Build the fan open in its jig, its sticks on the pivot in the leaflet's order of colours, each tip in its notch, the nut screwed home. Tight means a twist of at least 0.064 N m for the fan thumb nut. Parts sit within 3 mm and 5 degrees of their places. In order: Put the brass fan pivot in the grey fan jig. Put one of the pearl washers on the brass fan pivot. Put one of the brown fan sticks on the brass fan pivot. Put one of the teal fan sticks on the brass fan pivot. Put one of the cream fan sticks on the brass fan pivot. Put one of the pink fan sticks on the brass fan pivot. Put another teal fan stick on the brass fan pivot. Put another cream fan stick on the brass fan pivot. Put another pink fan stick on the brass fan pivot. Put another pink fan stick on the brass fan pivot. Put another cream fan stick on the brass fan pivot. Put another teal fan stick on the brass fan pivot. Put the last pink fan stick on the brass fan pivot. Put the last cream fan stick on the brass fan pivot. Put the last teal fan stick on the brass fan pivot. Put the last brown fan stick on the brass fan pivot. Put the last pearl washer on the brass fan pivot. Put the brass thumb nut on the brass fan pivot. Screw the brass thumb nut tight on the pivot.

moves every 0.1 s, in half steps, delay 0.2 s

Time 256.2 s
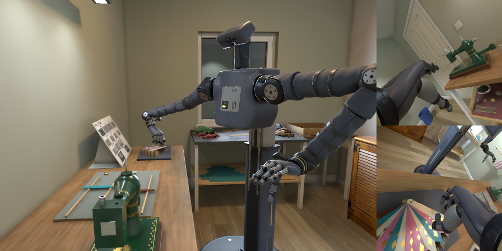C509 R447595647496600499576502436017t516525606i517569608m506544574r490541566l479539559e502524658 L556576421440570460558572538096t515512623i521394624m504394625r487393622l472396602e632495419

R467500395499518498500e467502486
R467500395499518498500e459498482
R465500393500518500500e458494481
R465500393498518501500e458500478
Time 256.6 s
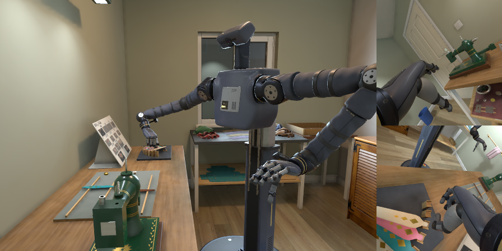C509 R440595624497600500567502426017t516525606i517569608m506544574r490541566l479539559e496525656 L555576421440570460558572539096t515512623i521394624m504394625r487393622l472396602e632495419

R465500393498518501500
R467500395498518501500
R467502395498518501500
R465502393500518500500
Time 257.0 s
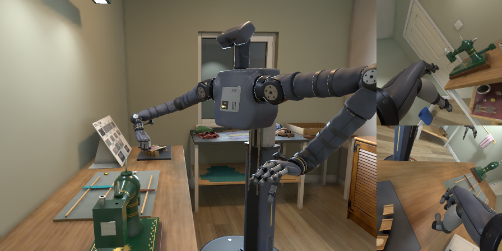C509 R433595601497600501557502418017t516525606i517569608m506544574r490541566l479539559e486525651 L555576421440570460558572539096t515512623i521394624m504394625r487393622l472396602e632495419

R465500393500518500500
R465500393498518501500
R468500394498518501500
R468500394500518500500
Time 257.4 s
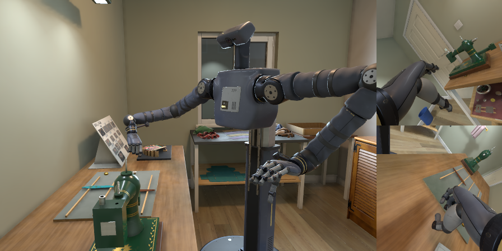C509 R426596579498600501545502411017t516525606i517569608m506544574r490541566l479539559e479537640 L555576421440570460558572538096t515512623i521394624m504394625r487393622l472396602e632495419

R467500395500518500500
R468500396498518501500
R468500396498518501500
R468500396500518500500
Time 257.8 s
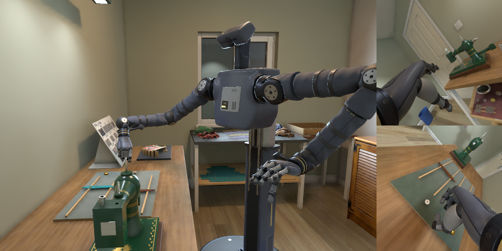C509 R419596555499600502533502406017t516525606i517569608m506544574r490541566l479539559e472546625 L555576421440570460558572538096t515512623i521394624m504394625r487393622l472396602e632495419

R468500394500516500500
R468500394500516500500
R468500396498518501500
R468500396498518501500
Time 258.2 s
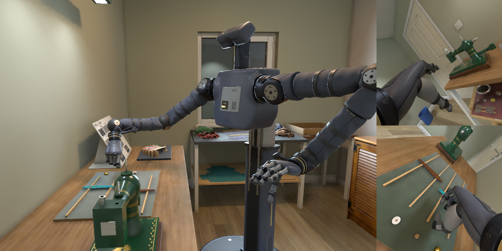C509 R412596532500600502520502402017t516525606i517569608m506544574r490541566l479539559e465550606 L555576421440570460558572538096t515512623i521394624m504394625r487393622l472396602e632495419

R472510408500516500500
R478526427501512502500
R485536455500508503500
R493534480498504501500
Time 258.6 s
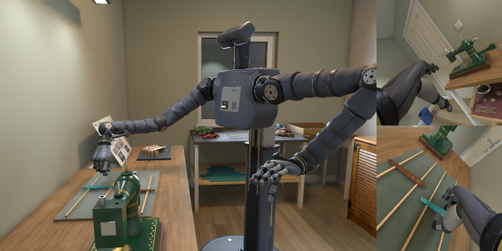C509 R405598511501600502508502400017t516525606i517569608m506544574r490541566l479539559e460549586 L556576421440570460558572539096t515512623i521394624m504394625r487393622l472396602e632495419

R497524497
hold
hold
hold
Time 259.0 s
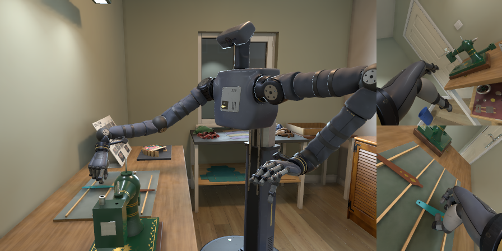C509 R404603507500600502505502400017t516525606i517569608m506544574r490541566l479539559e460549578 L555576421440570460558572538096t515512623i521394624m504394625r487393622l472396602e632495419

R501508502
R501516502
R501524502
R500530500
R501528502
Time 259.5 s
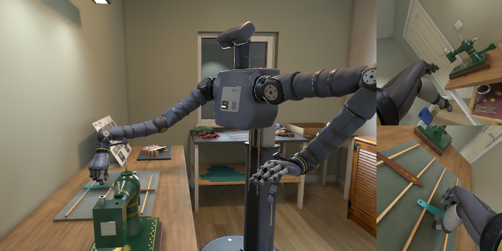C509 R404605507500600502505502400017t516525606i517569608m506544574r490541566l479539559e461549578 L556576421440570460558572538096t515512623i521394624m504394625r487393622l472396602e632495419

R501518502
R501510502
hold
R500500500
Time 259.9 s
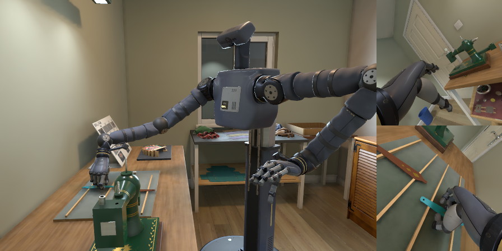C509 R404611507500600502505501400017t516525606i517569608m506544574r490541566l479539559e462550576 L555576421440570460558572539096t515512623i521394624m504394625r487393622l472396602e632495419

hold
Rt501504500i501496500
Rt501505500i501495500
Ri501495500
Ri500495500
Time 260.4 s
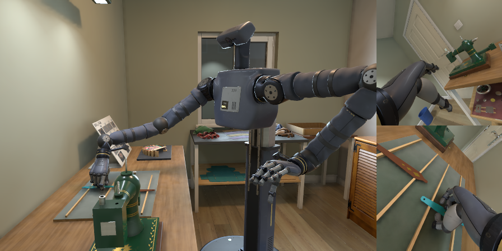C509 R404611507500600501505501400014t517526606i518567608m506544574r490541566l479539559e462550576 L555576421440570460558572538096t515512623i521394624m504394625r487393622l472396602e632495419

Rt500501500i500495500
Rt500502500i500495500
Rt500498500i500499499
Rt500500499i500499499m500500499r500500499l500500499
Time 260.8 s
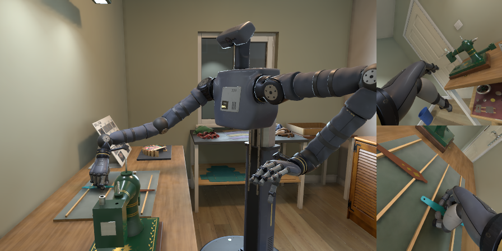C509 R404611507500600501505501400008t517530606i518561608m506544574r490541566l479539559e462550576 L556576421440570460558572538096t515512623i521394624m504394625r487393622l472396602e632495419

Rt500501499i500498499m500500498r500500498l500500498
Rm500500497r500500497
hold
Rl501500499
R500498500
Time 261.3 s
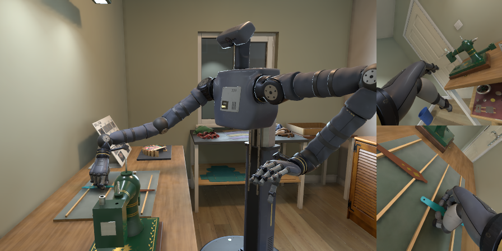C509 R404611507500600501505501400008t517530606i518561608m506544572r490541564l478539558e462550576 L555576421440570460558572538096t515512623i521394624m504394625r487393622l472396602e632495419

R500490500
R501476502
R502454509
R505436519500496500500
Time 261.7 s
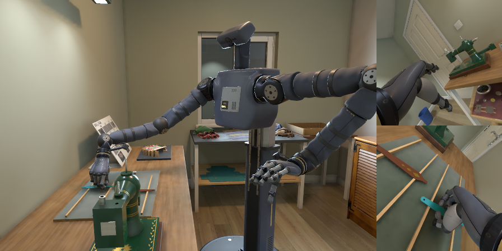C509 R404610507500600502506502400007t517530606i518561608m506544571r490540563l479539557e462550577 L555576421440570460558572539096t515512623i521394624m504394625r487393622l472396602e632495419

R514438548500490500500
R526454577500484500500
R531476596500480500500e510500596
R534492602499478498500
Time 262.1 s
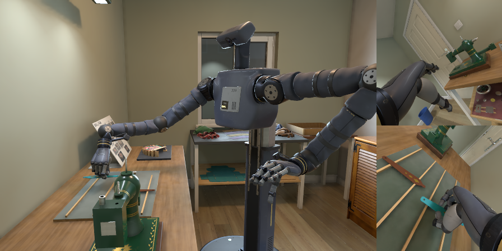C509 R406598512499600502509502400007t517530606i518561608m506544571r490540563l479539557e461550585 L556576420440570460558572539096t515512623i521394624m504394625r487393622l472396602e632495419

R533500605500478497500
R535500604500478497500
R535500604500478497500
R535502604499478498500
